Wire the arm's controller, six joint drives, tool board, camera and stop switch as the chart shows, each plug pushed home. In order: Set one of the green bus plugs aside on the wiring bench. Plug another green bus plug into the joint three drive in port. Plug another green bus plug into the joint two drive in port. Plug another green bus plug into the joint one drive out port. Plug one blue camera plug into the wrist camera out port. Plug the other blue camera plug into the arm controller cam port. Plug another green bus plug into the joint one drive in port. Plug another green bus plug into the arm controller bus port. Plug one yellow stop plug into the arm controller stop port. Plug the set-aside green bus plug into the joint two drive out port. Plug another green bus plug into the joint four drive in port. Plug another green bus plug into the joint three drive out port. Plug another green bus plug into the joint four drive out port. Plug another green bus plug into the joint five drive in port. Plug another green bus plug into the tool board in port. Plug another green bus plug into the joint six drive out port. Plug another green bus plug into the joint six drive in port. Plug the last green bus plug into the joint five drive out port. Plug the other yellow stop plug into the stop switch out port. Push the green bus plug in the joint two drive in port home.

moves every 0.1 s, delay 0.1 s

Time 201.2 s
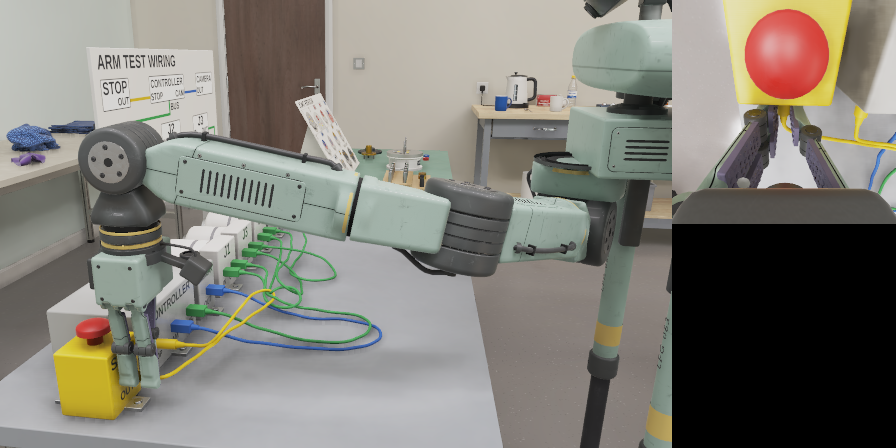C517 R444587399499600500514500599012e533545399

R501500500500500500518
hold
hold
hold
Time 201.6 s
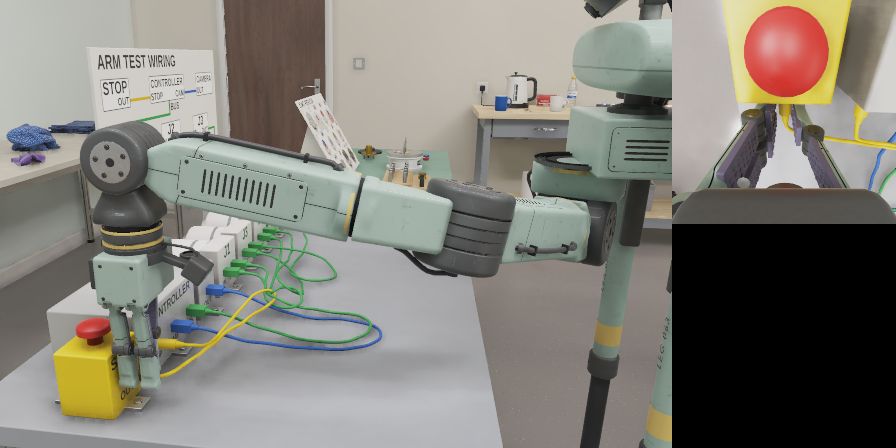C517 R444587399499600500513500599019e534545399

hold
hold
R502495500
R505486500
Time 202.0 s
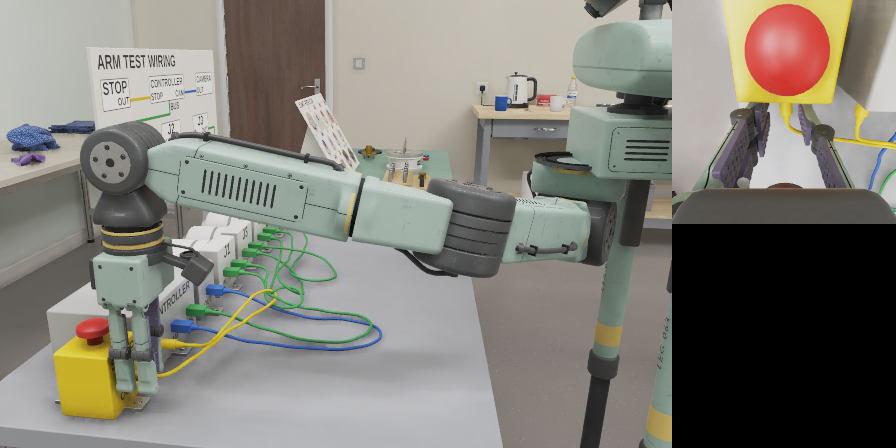C517 R445587399499600500514500599030e534545399

R514478502e512487494
R526474506e523484487
R529476519e524484487
R521483538e514489494
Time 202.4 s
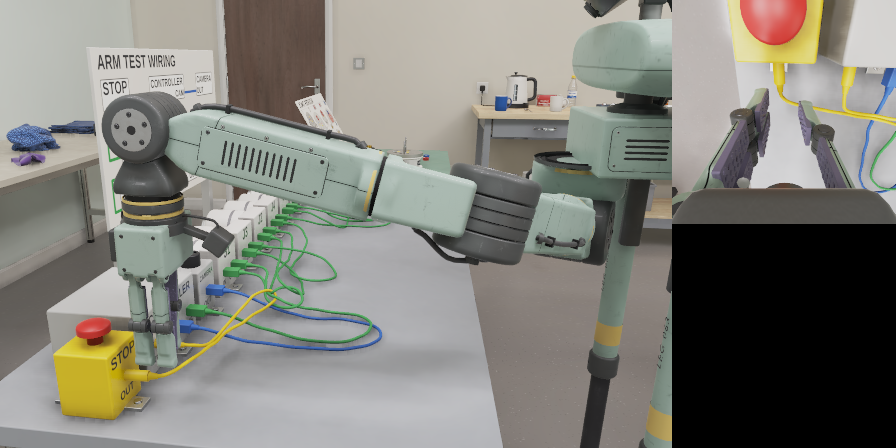C517 R453577402498600500513500599030e541539395

R512489553e501492502
R507493558e494492507
R506494559e490493510
R505494559e488495511
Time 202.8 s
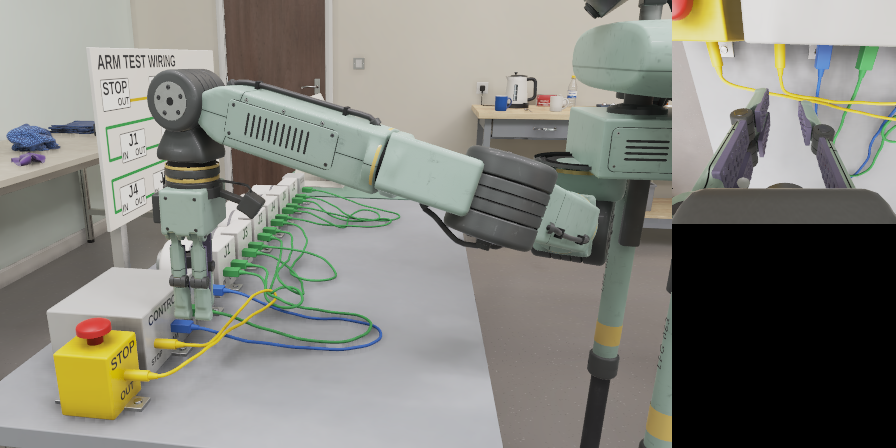C517 R457573424498600500513501599030e541535397

R505496560501501499500e485495514
R504497559e484494516
R505499558e483495517
R505500558e482495519
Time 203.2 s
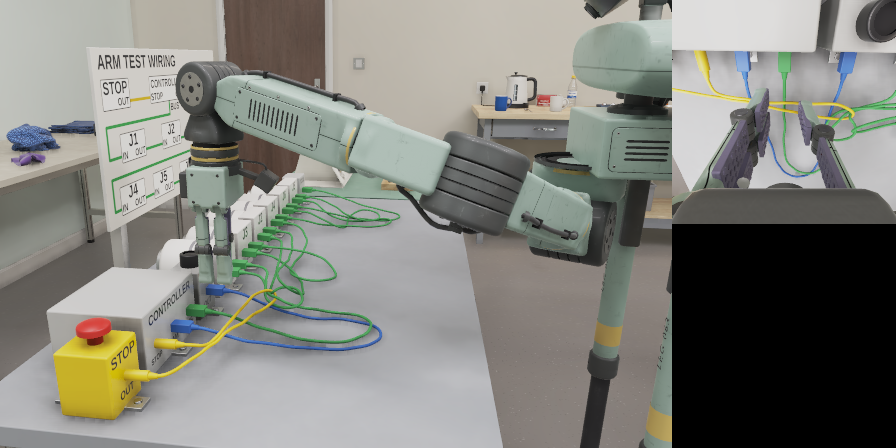C517 R459572446499600500514500599030e536533401

R505502558e481496521
R505503557e480497523
R505503559e479497526
R505503557e479497528
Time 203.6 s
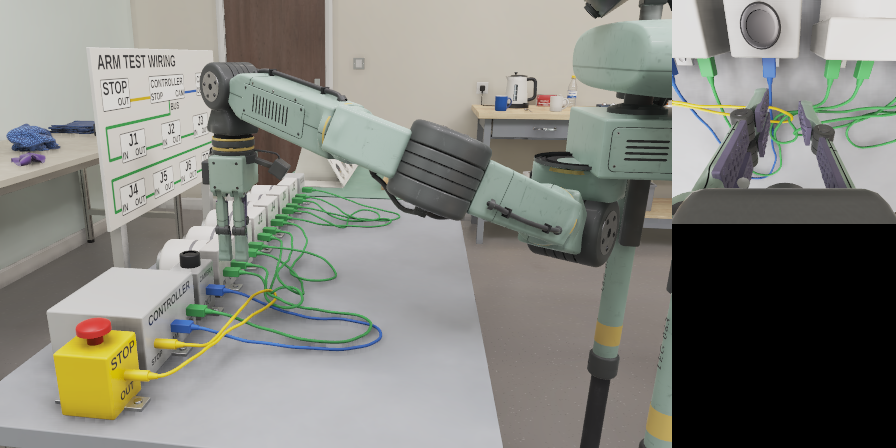C517 R461573470499600500514500599030e528532410

R505503558e479497531
R504503557500501500500e480497533
R504503558e480498536
R505503559e481499538
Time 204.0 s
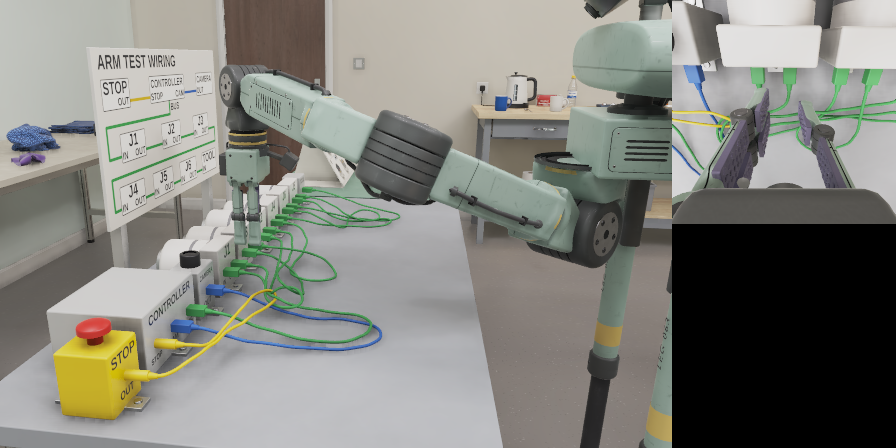C517 R463574494499600500515501599030e520530423

R505503558501500500500e483499539
R505503557e484500541
R505502554e487500541
R504502549e490501538
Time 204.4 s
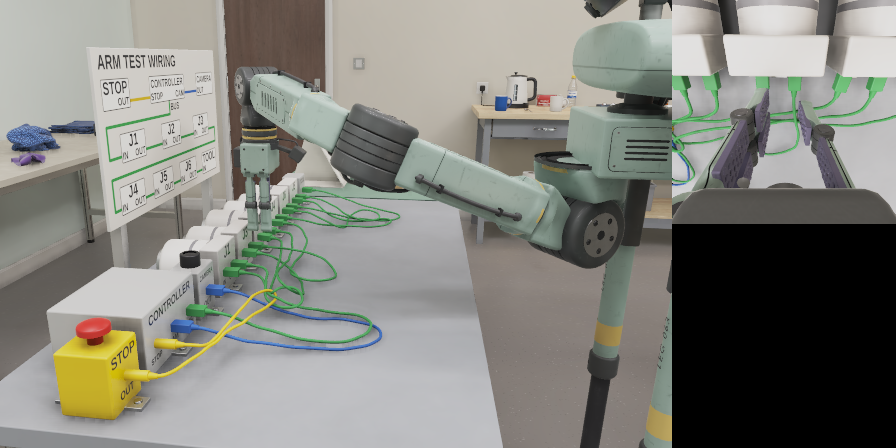C517 R465575518500600500515500599030e512530440

R503501541e492501533
R502500531e495501525
R502500519e497500516
R501500508
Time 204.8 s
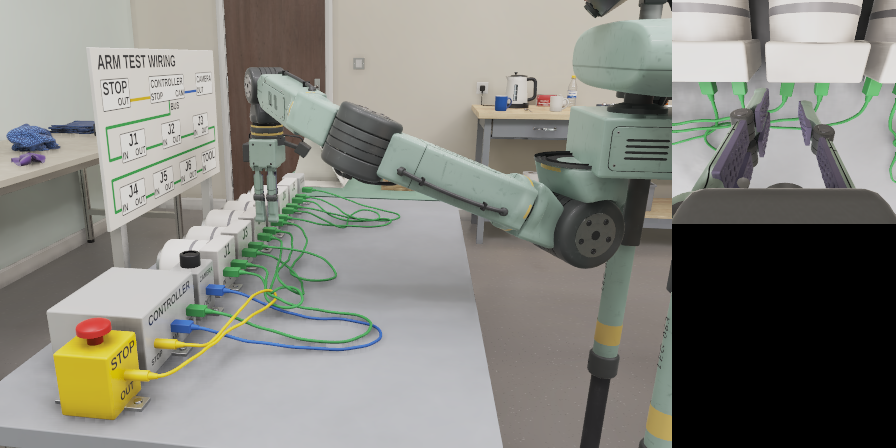C517 R466576533500600500515500599030e509530454

hold
hold
R500500500
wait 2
R500500501
hold
